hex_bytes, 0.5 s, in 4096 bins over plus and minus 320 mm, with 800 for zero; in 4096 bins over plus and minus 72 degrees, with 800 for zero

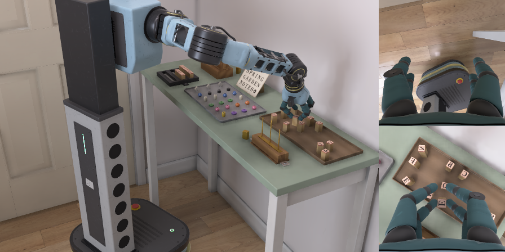R 357 719 1442, 24 88 40, 86 0 -51, 14, tips 19 -15 131, 19 15 131, -19 16 131, -19 -16 131. L -451 1161 1969, 0 100 0, 96 0 30, 112, tips 19 66 131, 19 -66 131, -19 -66 131, -19 66 131. Base. Camera 1626, -1 47 88, 100 1 0

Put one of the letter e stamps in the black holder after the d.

88E7937AD8187FF7D5DF18008008008008008008007F98008008077FF800800800800800800000800800800800800800800800800800800800800800800
